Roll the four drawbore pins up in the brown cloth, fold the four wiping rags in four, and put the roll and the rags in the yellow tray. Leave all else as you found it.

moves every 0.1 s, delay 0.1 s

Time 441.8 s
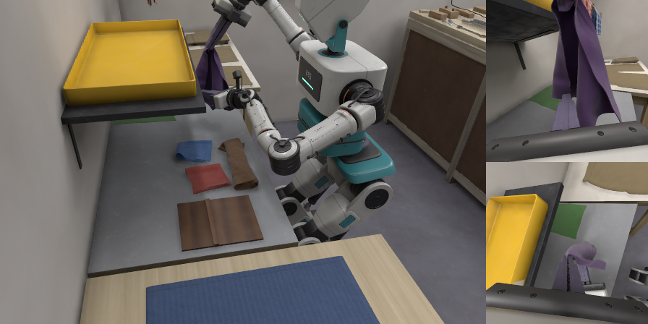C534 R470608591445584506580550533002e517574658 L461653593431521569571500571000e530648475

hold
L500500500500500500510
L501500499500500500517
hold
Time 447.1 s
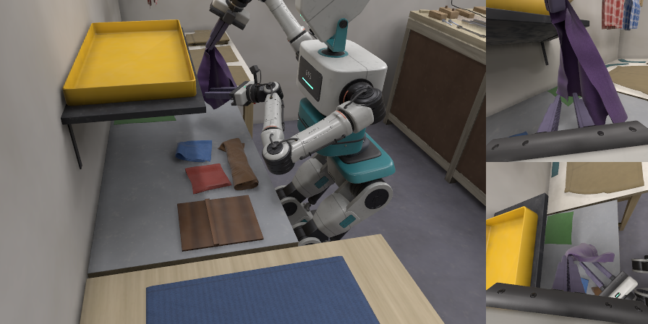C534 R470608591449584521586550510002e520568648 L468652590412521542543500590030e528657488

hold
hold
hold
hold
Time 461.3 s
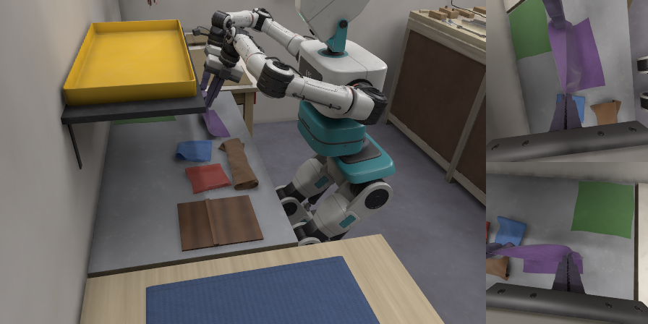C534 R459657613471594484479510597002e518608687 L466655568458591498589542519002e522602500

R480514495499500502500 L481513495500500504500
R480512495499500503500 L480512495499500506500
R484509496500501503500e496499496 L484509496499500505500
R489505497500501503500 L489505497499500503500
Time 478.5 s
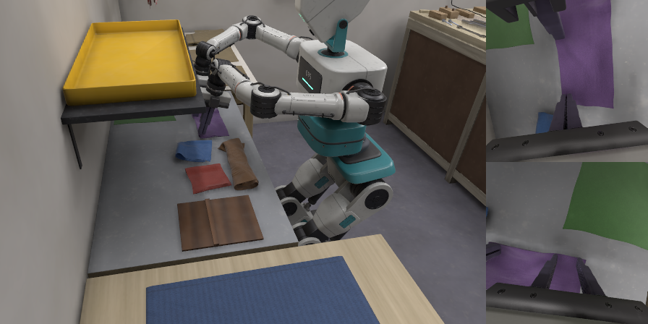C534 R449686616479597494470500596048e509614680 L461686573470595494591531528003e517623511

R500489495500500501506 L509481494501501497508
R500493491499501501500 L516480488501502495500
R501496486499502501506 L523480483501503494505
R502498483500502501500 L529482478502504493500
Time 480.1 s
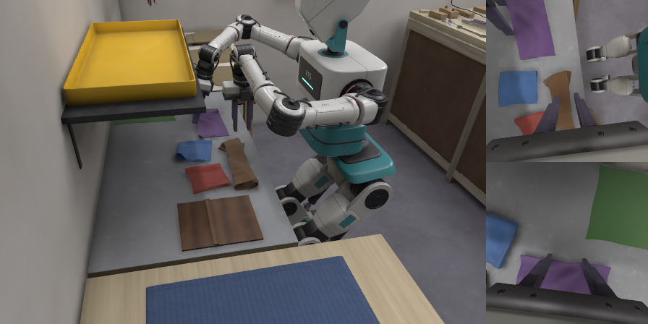C534 R451683597474596493474500597074e502610669 L500665544499600504598500521036e529616474

hold
hold
R500503500
R500507500
R500509501
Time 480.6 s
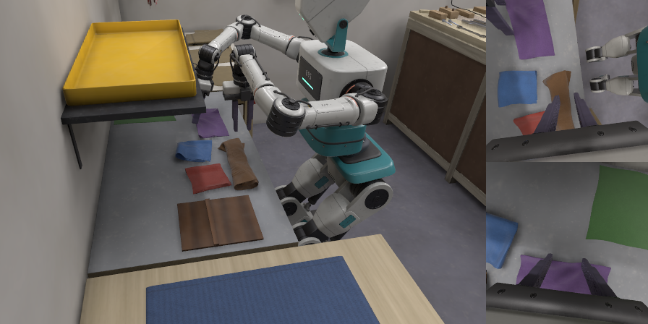C534 R451683597474596493474500597074e502611669 L500665544499600504598500521036e529616474

R500509501
R500509500e500500500
R500509500
hold
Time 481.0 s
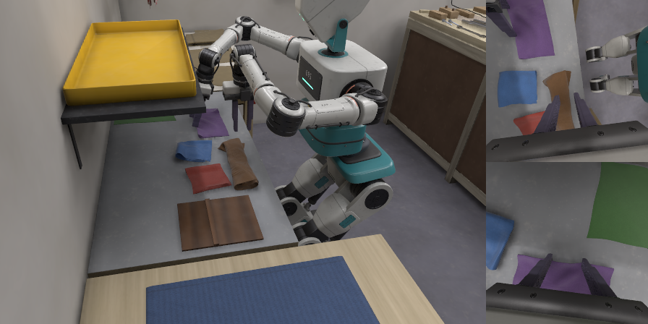C534 R450687597474596493474500597074e502612669 L500665544499600504598500521036e529616474

R500502500
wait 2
R500500500500500500490
R500500500500500500490
R500500500500500500490
hold
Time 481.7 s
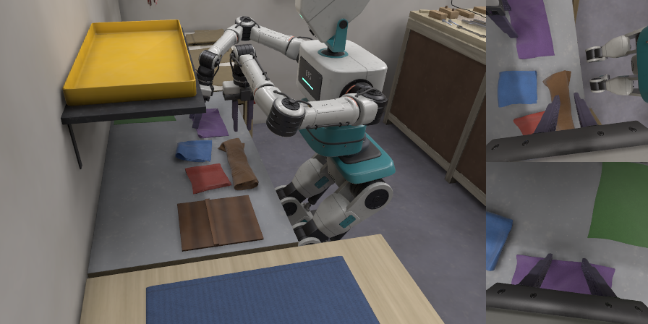C534 R450688597474596493474500597074e501612668 L500665544499600504598500521036e529616474

hold
R500501500500500500503
R500501500500500500494
hold
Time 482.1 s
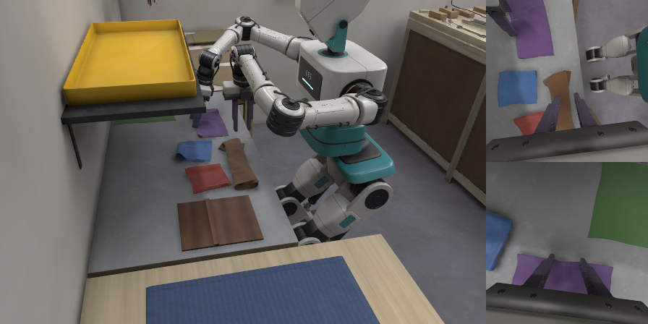C534 R450688597474596493475500597066e501612668 L500665544499600504598500521036e529616474

R500500500500500500490
R500500500500500500490
R500500500500500500490
R500500500500500500503
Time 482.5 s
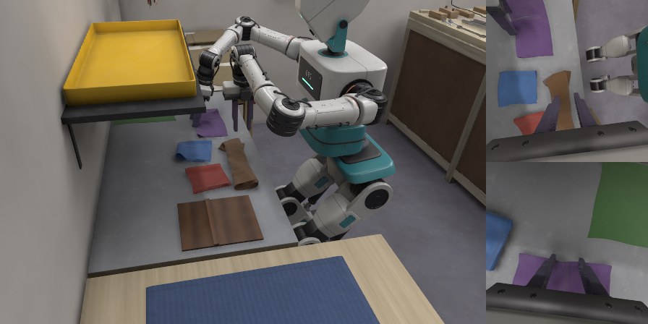C534 R450688597474596493475500597057e501612668 L500665544499600504598500521036e529616474

R500501500500500500493
hold
R500500500500500500490
R500500500500500500490
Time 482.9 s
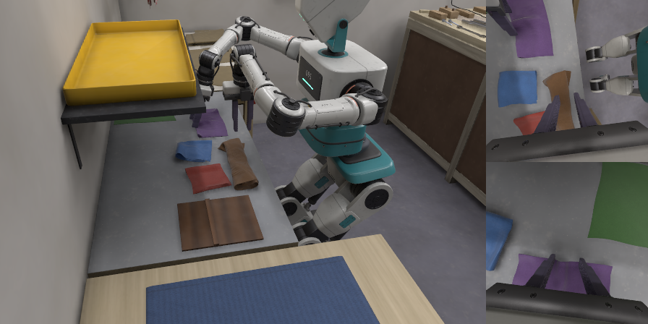C534 R451688597474596493475500597052e501612668 L500665544499600504598500521036e529616474

hold
hold
R500501500500500500492
hold
hold
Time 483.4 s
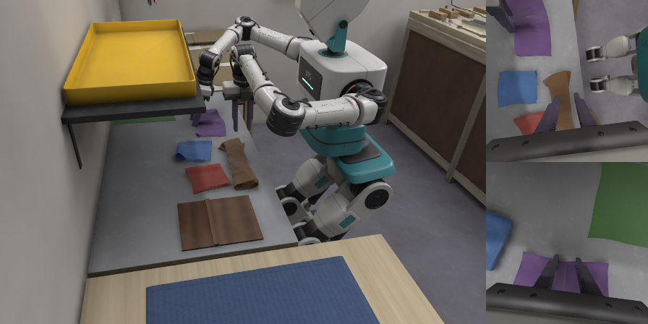C534 R451688597473596493475500597042e501612668 L500665544499600504598500521036e529616474

hold
R500500500500500500492
hold
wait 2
R499500500500500500492
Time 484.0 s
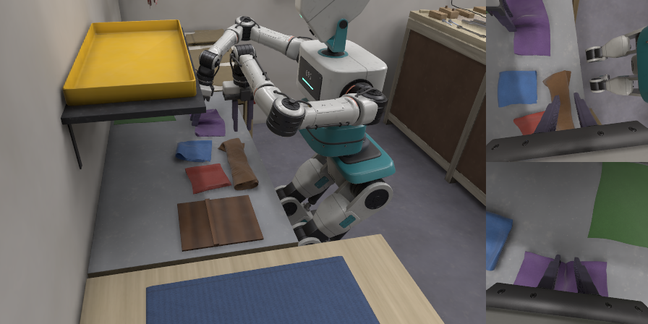C534 R451688597473596493475500597034e501612668 L500665544499600504598500521036e529616474

hold
hold
hold
R500501500500500500492
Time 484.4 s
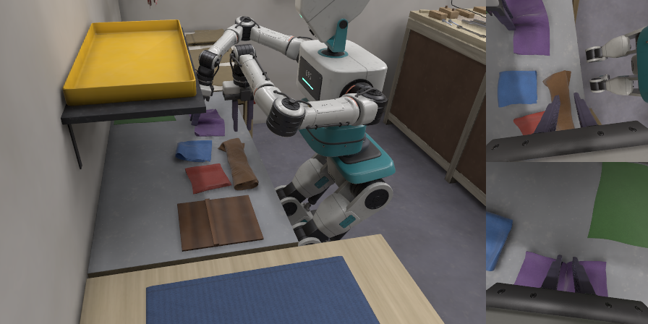C534 R450688597474596493475500597026e501612668 L500665544499600504598500521036e529616474

hold
hold
hold
R500500500500500500492
hold
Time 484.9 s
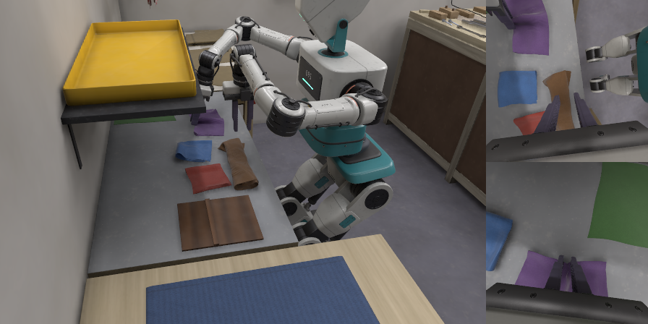C534 R450688597473596493475500597011e501612668 L500665544499600504598500521036e529616474

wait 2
R500498500500500500512
R500495500500500500521
R501494500
R502495501500500500530
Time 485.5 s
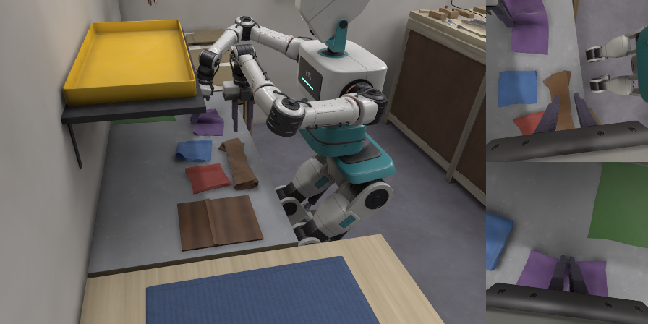C534 R450687597473596493474500597010e501612668 L500665544499600504598500521036e529616474

R503496501
R506496501500500499513
R510497502500500498500
R513498503500500498503
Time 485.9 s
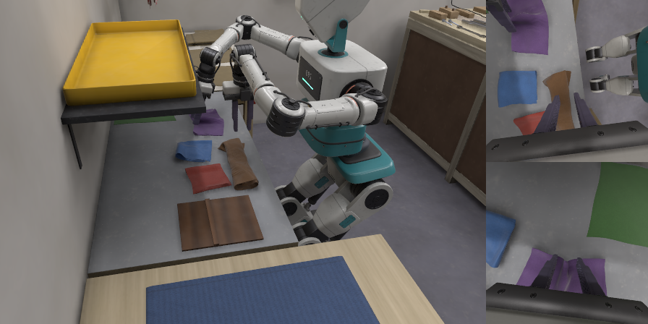C534 R452685598474596493474500597048e502611669 L500665544499600504598500521036e529616474

R514499504501500498500
R514500504501500498500
R514501503500500498500
R514502502500500497500
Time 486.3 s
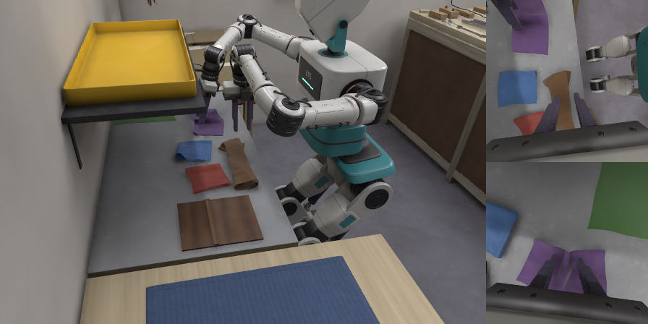C534 R458685599477597494474500597051e504611672 L500665544499600504598500521036e529616474

R511502502
R507503501501500498500
R503505501
R501507500
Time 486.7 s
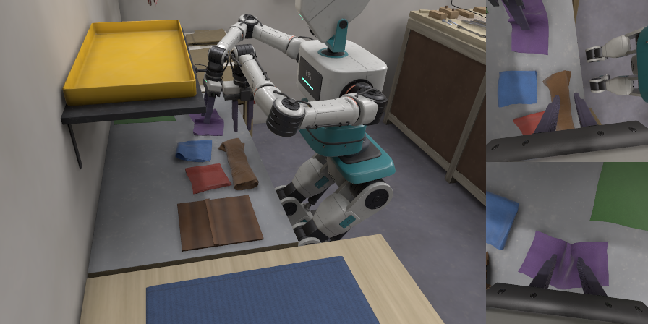C534 R463686600480598494474500597051e505611673 L500665544499600504598500521036e529616474

R500505500
hold
hold
R500500500500500500490
hold
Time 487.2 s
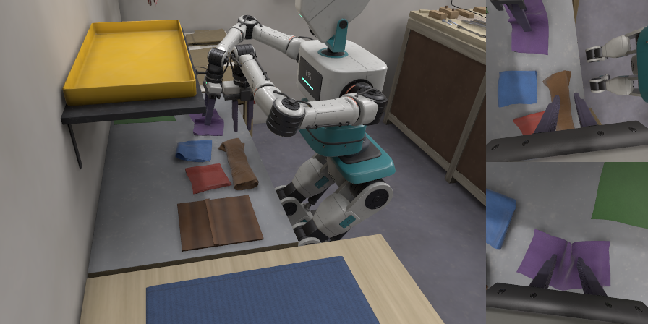C534 R463688600480598495474500597051e504612673 L500665544499600504598500521036e529616474

hold
hold
R500500500500500500490
hold
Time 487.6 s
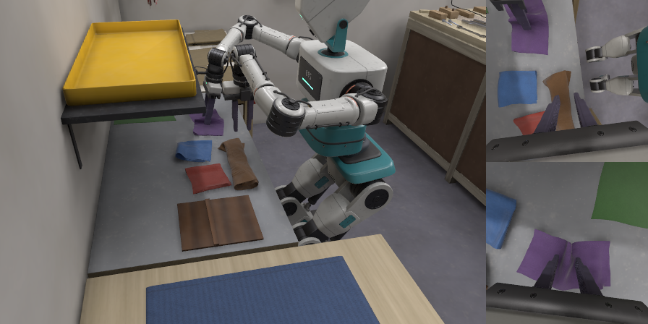C534 R463688600480598495474500597041e504612673 L500665544499600504598500521036e529616474

R500500500500500500490
hold
R500500500500500500497
hold
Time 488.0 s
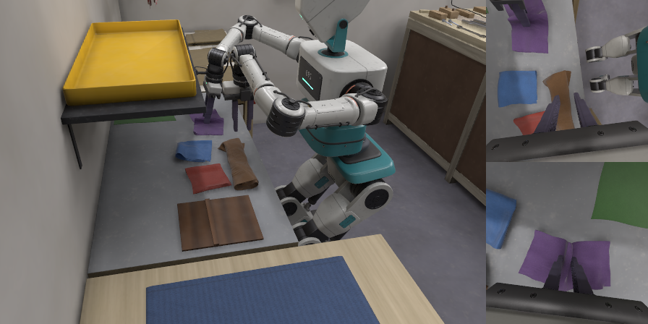C534 R463688600480598495474500597021e504612673 L500665544499600504598500521036e529616474

R500500500500500500491
hold
R500500500500500500494
R500500500500500500494
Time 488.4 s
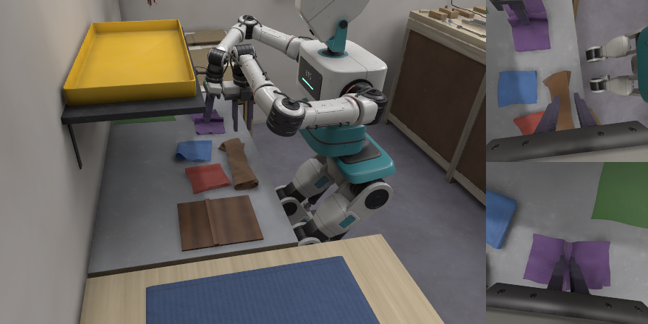C534 R463688600480598495474500597013e504612673 L500665544499600504598500521036e529616474

R500500500500500500494
R500500500500500500494
R500500500500500500494
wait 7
R500499502499500500510
R499498503498500500500
R499498503497500500500
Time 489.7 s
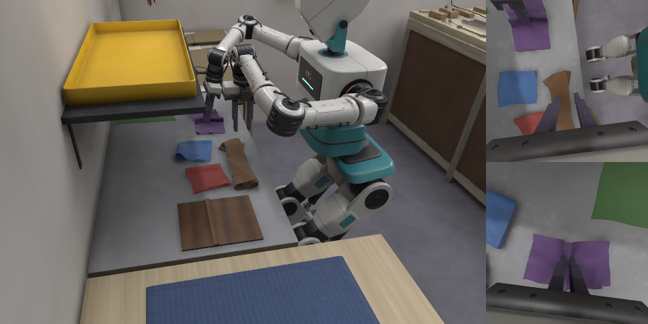C534 R463688600480598494475500597011e505612673 L500665544499600504598500521036e529616474

R499499503497500499512
R500501502497500499500
R500501501496500499500
R500502500496500499500
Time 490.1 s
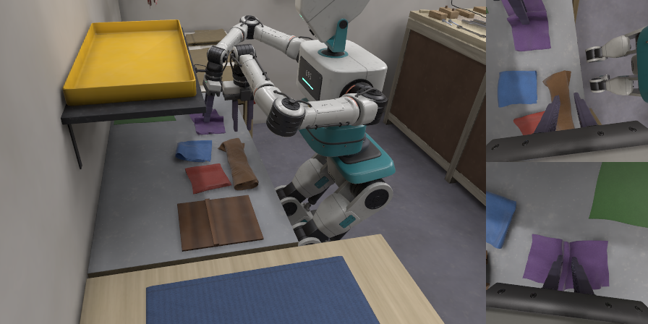C534 R463687602481598490475505597023e507613676 L500665544499600504598500521036e529616474

R500502500496500499496
R500502499
R500501499499500500492
R500501498500500500500
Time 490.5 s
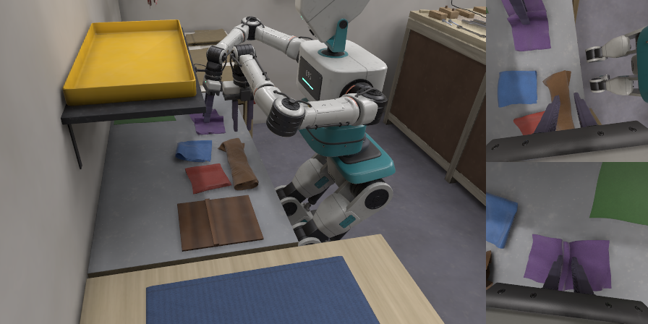C534 R463688602482597485475510596022e508614679 L500665544499600504598500521036e529616474

R501501498500500500494
R501500497
R501500497500500500495
hold
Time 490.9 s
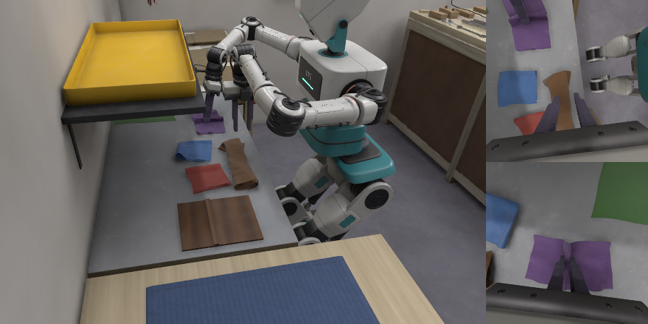C534 R463688601482597485475511596013e508614678 L500665544499600504598500521036e529616474

R500500499
R500500498
hold
R500500499
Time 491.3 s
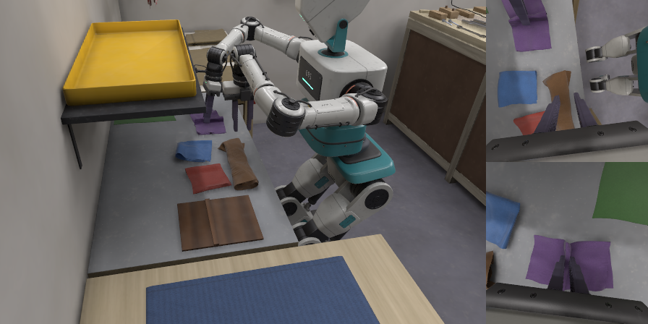C534 R463688600482597485475511596012e507614678 L500665544499600504598500521036e529616474

R500500499
hold
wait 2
R500500500500500500510
R501498501502500499506e498494496
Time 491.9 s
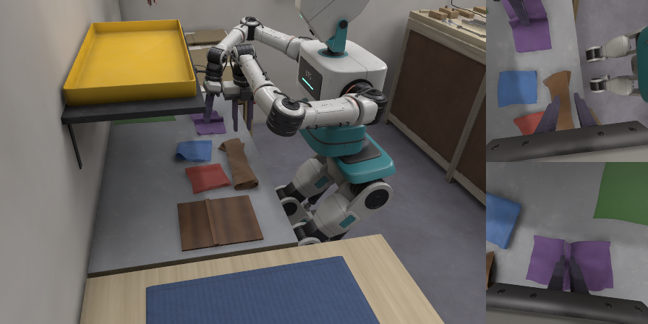C534 R463688599482597485475511596012e507614677 L500665544499600504598500521036e529616474

R501497501503500499511
R501498501503500499500
R503499503504500498516
R504499503504499498500
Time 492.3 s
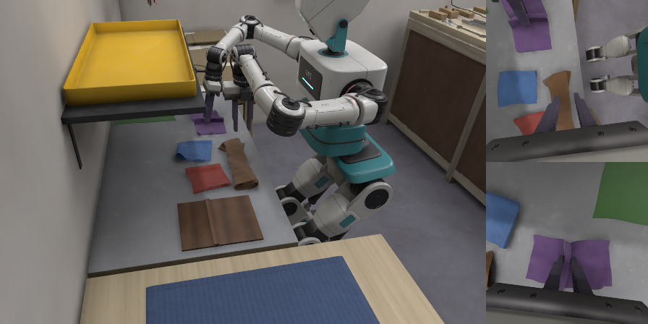C534 R463687600483598488475508596021e506612676 L500665544499600504598500521036e529616474

R505500503504499498513
R506501504504500497500
R507501505504500497500
R506502503503500497500
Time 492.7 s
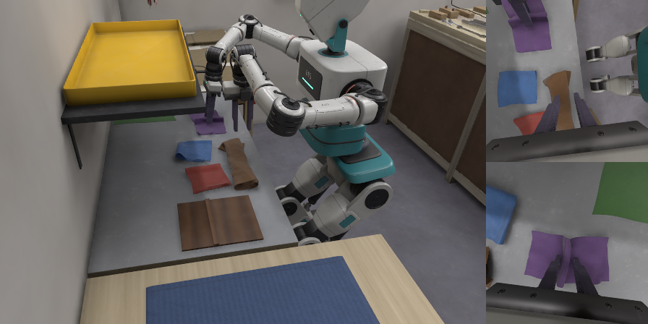C534 R466687601487599494474502597032e505611674 L500665544499600504598500521036e529616474

R503503502502500498500
R501504501
R501505500500500500503
hold
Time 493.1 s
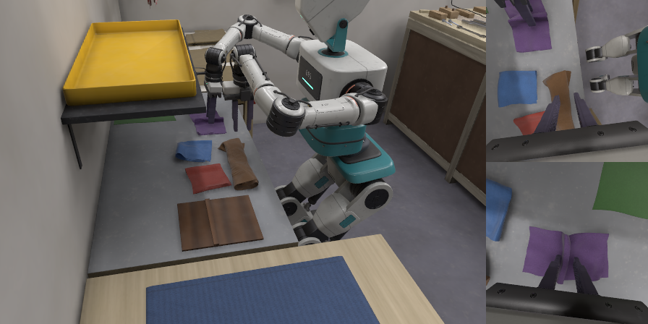C534 R467688602490599497474500597032e504611672 L500665544499600504598500521036e529616474

hold
hold
R500501500500500500497
hold
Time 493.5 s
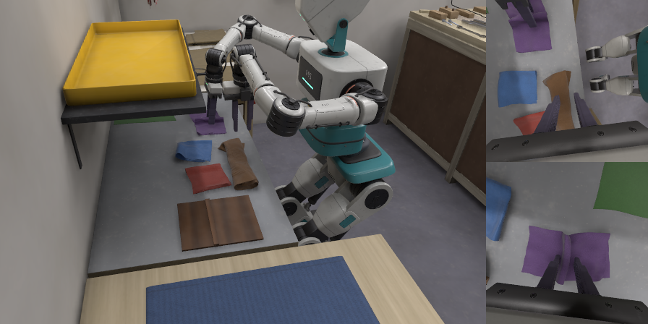C534 R467689602490599497474500597035e504611673 L500665544499600504598500521036e529616474

hold
R500501499500500500492
R500501498500500500490
R501501497
R501501497500500500493
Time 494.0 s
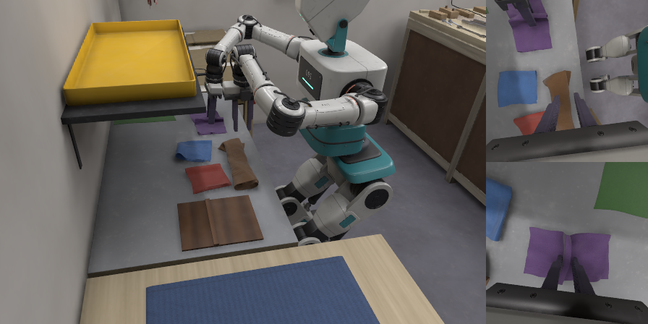C534 R467689602490599497474500597025e504611672 L500665544499600504598500521036e529616474

R501501496
R500501497500500500497
R500501497
R501501497500500500494
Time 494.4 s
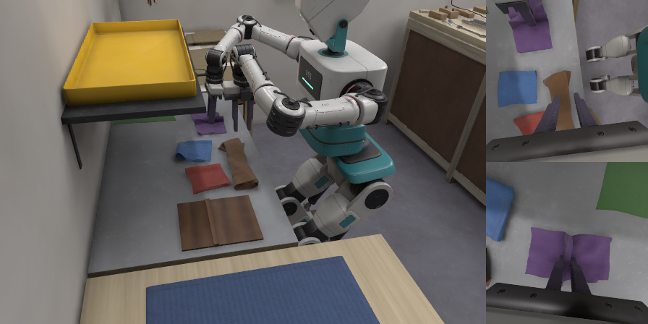C534 R468689601490599498474500597016e503611671 L500665544499600504598500521036e529616474

hold
R500501498500500500497
R500501498
R500501499500500500497
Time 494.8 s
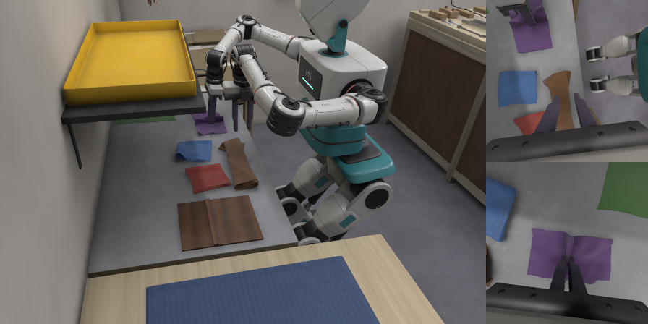C534 R468689600490599498474500597008e503611670 L500665544499600504598500521036e529616474

R500500499
R500500499
R500500499
R500500499
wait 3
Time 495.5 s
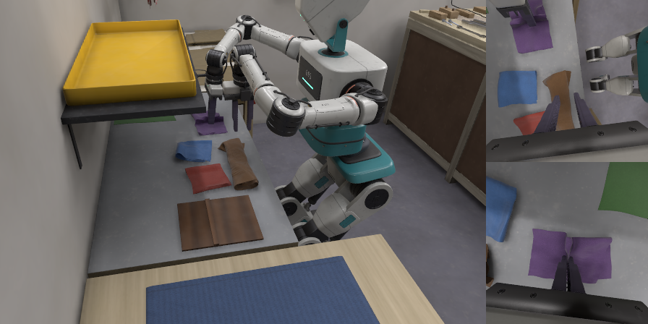C534 R468689599490599498474500597003e502611670 L500665544499600504598500521036e529616474

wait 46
R500494500
R501488500
R501482501
R501477501
